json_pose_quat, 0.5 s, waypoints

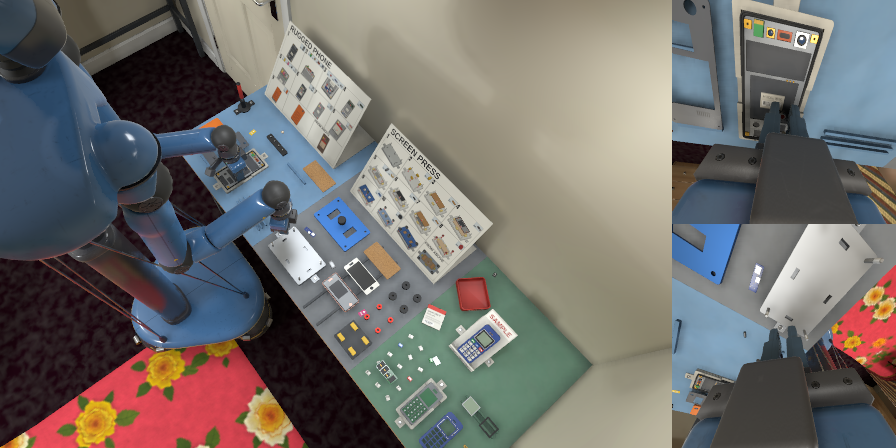R 367 -265 92, -1 0 -100, -71 -70 1, 13. L 368 26 22, 0 0 -100, 0 -100 0, 15. Base. Camera 147 -804 1407, 25 32 -92, 79 -61 0
{"right": {"position": [0.367, -0.265, 0.092], "rotation": [0.003, 0.923, -0.386, -0.002], "gripper": 0.013}, "left": {"position": [0.368, 0.026, 0.022], "rotation": [0.002, -1.000, -0.002, -0.001], "gripper": 0.015}, "base": [0.000, 0.000, 0.000]}

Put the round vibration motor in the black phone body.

{"right": {"position": [0.367, -0.265, 0.093]}, "left": {"position": [0.368, 0.026, 0.021], "gripper": 0.009}}
